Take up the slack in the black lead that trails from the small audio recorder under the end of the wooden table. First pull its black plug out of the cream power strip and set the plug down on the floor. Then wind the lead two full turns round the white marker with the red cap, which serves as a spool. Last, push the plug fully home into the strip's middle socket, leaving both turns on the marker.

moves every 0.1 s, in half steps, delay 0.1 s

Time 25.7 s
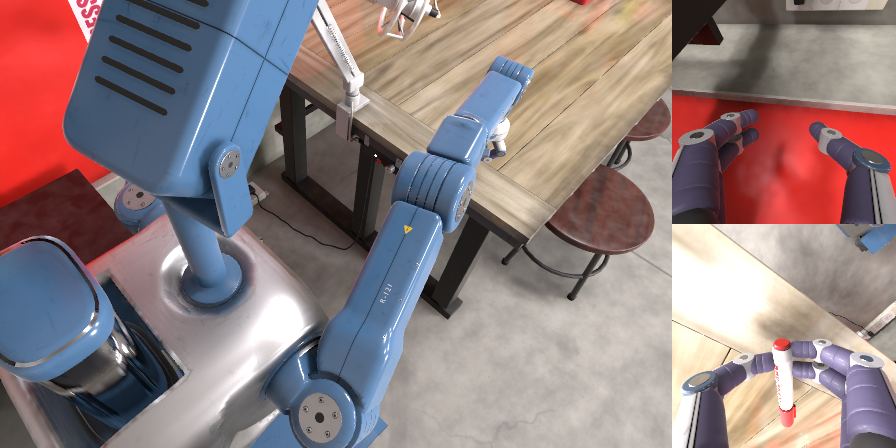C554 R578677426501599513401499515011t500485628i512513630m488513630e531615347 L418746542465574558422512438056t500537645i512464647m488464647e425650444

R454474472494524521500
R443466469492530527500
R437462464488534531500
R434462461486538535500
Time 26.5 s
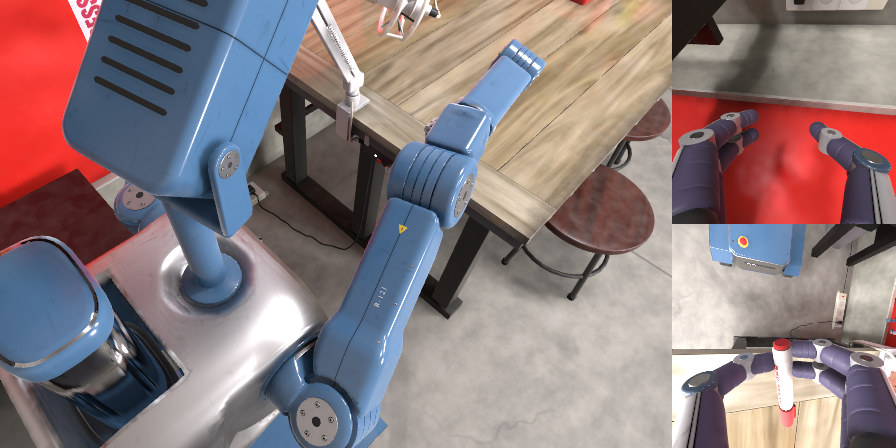C554 R556664415465594505428470562011t500485628i512513630m488513630e528607343 L417745542465574558422512438056t500537645i512464647m488464647e425650444

R460482474482538537500
R463486476480538535500
R469490478480538535500
R472492481480538535500
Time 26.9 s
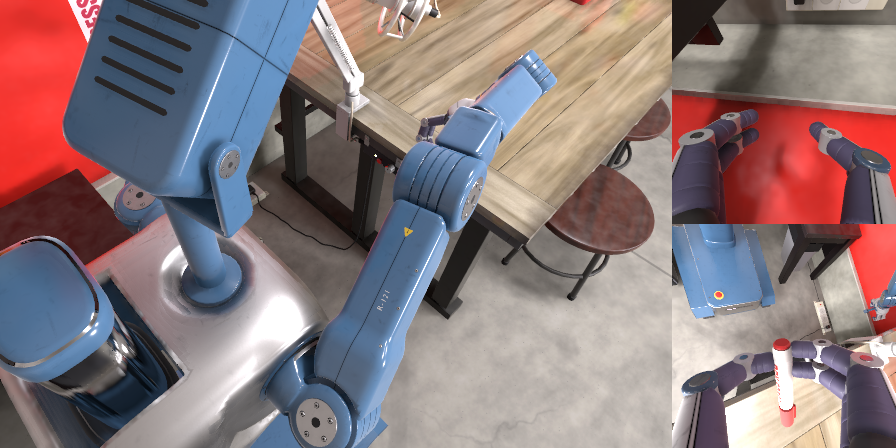C554 R548660410444583505458466584011t500485628i512513630m488513630e530604340 L418746542465574558422512438056t500537645i512464647m488464647e425650444

R477496484479538537500
R481500488477536536500
R485502491477536536500
R486504492477536536500
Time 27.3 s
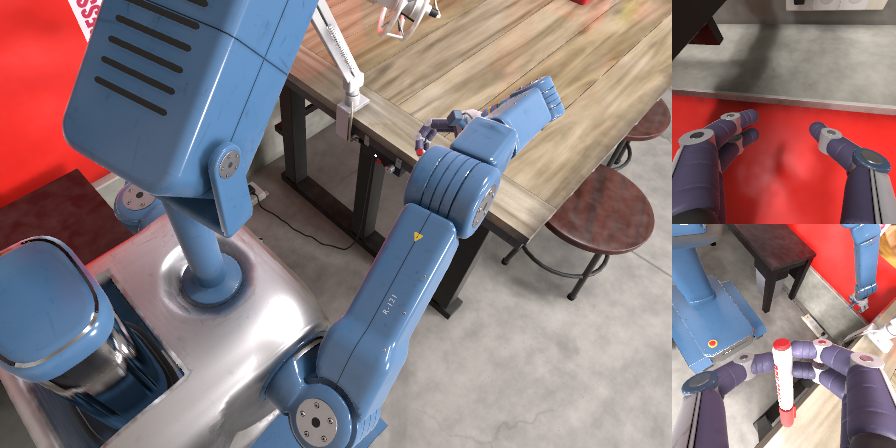C554 R544659408426567511491474596011t500485628i512513630m488513630e533604338 L418746542465574558422512438056t500537645i512464647m488464647e425650444

R488504493477536536500
R489506494477534536500
R492508497477532536500
R492508497475534539500
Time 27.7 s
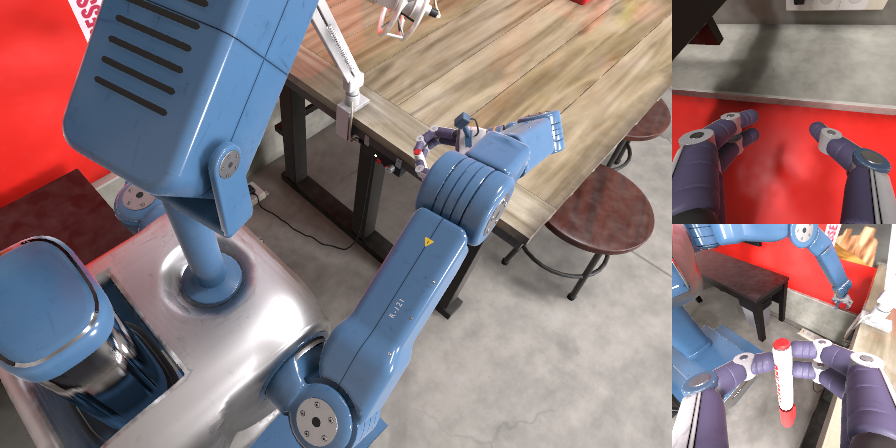C554 R542660408414546524525496597011t500485628i512513630m488513630e538605335 L417746542465574558422512438056t500537645i512464647m488464647e425650444

R492508497473532538500
R493508499473530538500
R493510502475530539500
R494510501475530539500t500517491i500482488
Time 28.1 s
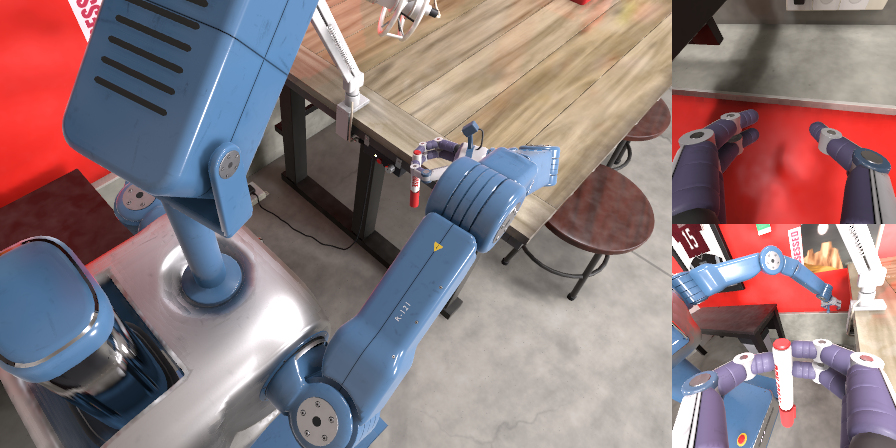C554 R541662409411529535542521588011t500485628i512513630m488513630e540605334 L417745542465574558422512438056t500537645i512464647m488464647e425650444

R493508499475528539500
R492508501474528540500
R492510501474526540500
R494508501474526540500
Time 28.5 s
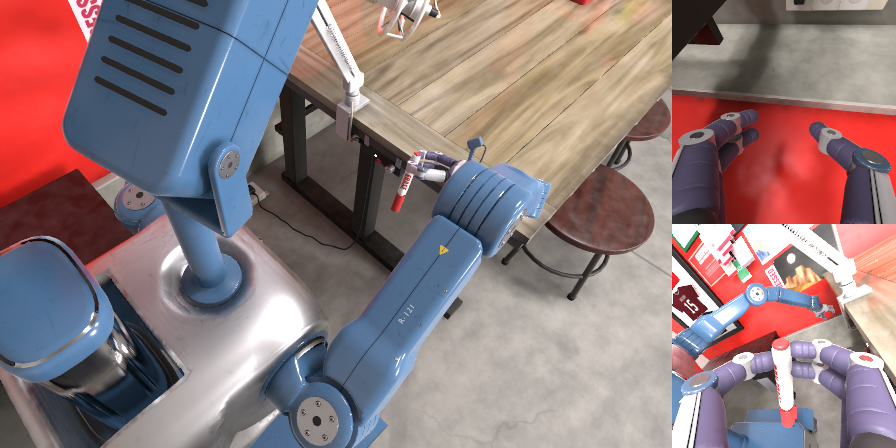C554 R540664410415509551548554569011t500484629i512512629m488512629e543606333 L417746542465574558422512438056t500537645i512464647m488464647e425650444

R493508499474526540500t500519489i500483489
R490508500475526542500
R490508500475524542500
R491508498478522538500
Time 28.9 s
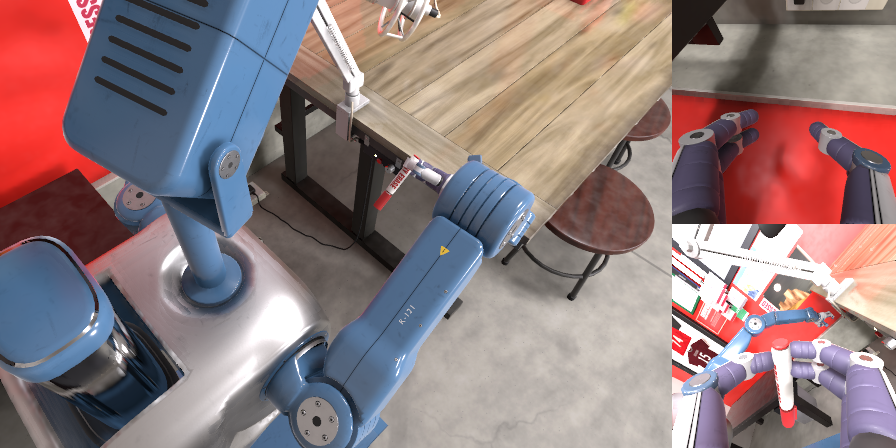C554 R539666411424497565540577550011t500484629i512512629m488512629e543606332 L417745542465574558422512438056t500537645i512464647m488464647e425650444

R492508497480518532500
R494506498485516526500
R495504496487512520500
R495504496492508514500
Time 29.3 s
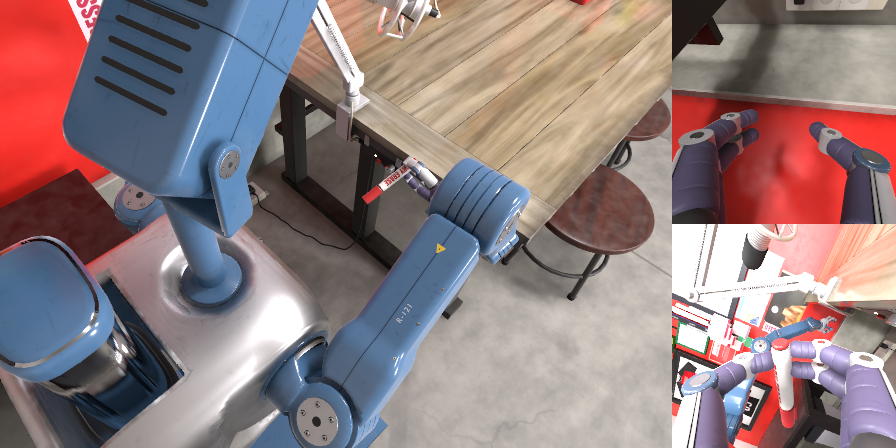C554 R538667411435491575526590534011t500484629i512512629m488512629e541605333 L417745542465574558422512438056t500537645i512464647m488464647e425650444

R497502498497504508500
hold
hold
hold
R498500496 L496498489
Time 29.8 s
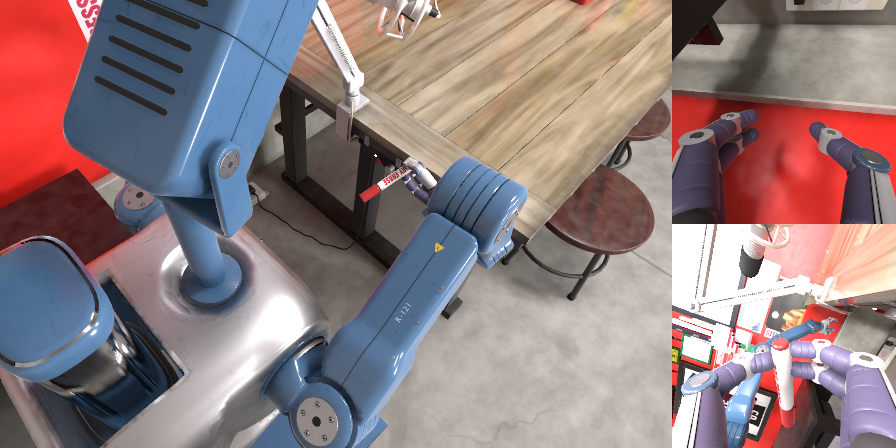C554 R538668411437490577523592531011t500484629i512512629m488512629e541605333 L418746542465574558422512438056t500537645i512464647m488464647e425650444

R498506496e514532508 L496504489e518534499
R497514498e513540510 L496510489e517540498
R498520499e513548510 L496516489e517546498
R498526499e514552511 L496522489e517552498
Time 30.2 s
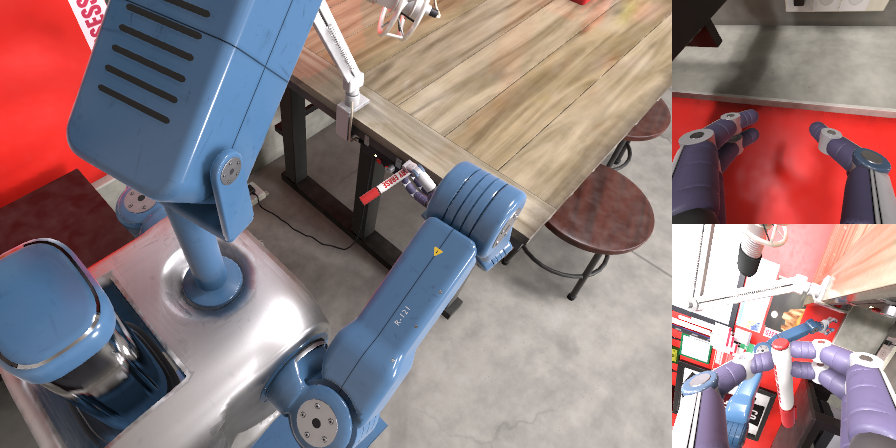C554 R538670411437490577523592531011t500484629i512512629m488512629e541607333 L418748542465574558422512438056t500537645i512464647m488464647e425652444

R498534499e514560511 L496530489e518560499
R497540498e514566511 L495536491e518568499
R497544498e514568511 L495542491e518572499
R497548498e516572512 L496546489e520576498
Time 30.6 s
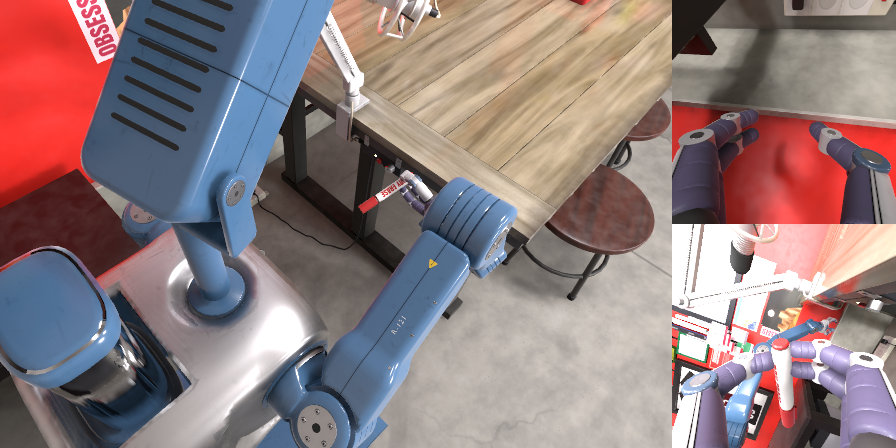C554 R538679411437490577523592531011t500484629i512512629m488512629e541614333 L417756542465574558422512438056t500537645i512464647m488464647e425660444

R498550499e516572512 L497546490e520576498
R498544499e514568511 L497540490e517570498
R498540499e514566508 L496538489e517568498
R497538498e514564508 L496536489e514566498
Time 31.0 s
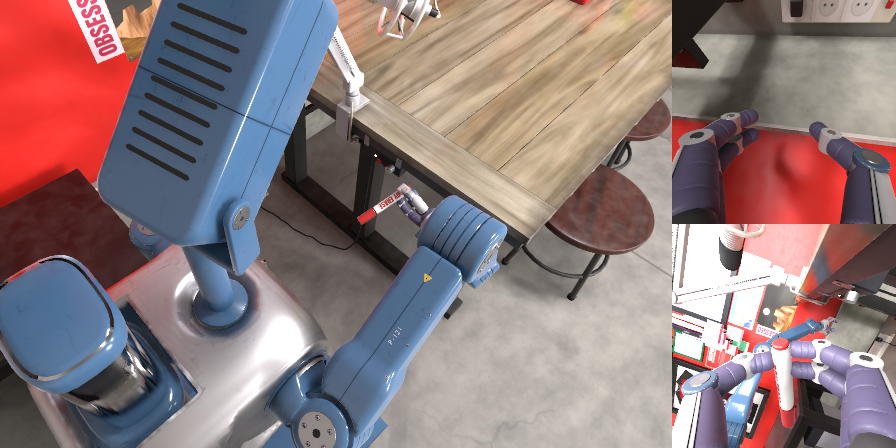C554 R538690411437490577523592531011t500484629i512512629m488512629e541627334 L418768541465574558422512438056t500537645i512464647m488464647e426673444

R497540498e514566508 L496536492e514566498
R498540499e514566508 L496536492e514566498
R498540499e514564508 L496536489e514566498
R497540498e514564508 L496536489e514564498
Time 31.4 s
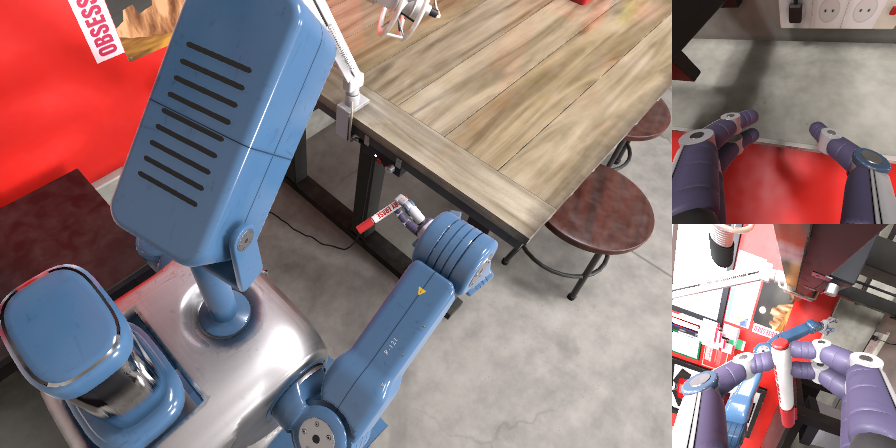C554 R538699411437490577523592531011t500484629i512512629m488512629e541636334 L417777542465574558422512438056t500537645i512464647m488464647e426682444

R497540498e514564508 L497538490e514566498
R498540499e512564507 L497536490e514566498
R498540499e514564508 L497538490e514566498
R498540499e514564508 L495538491e514566498
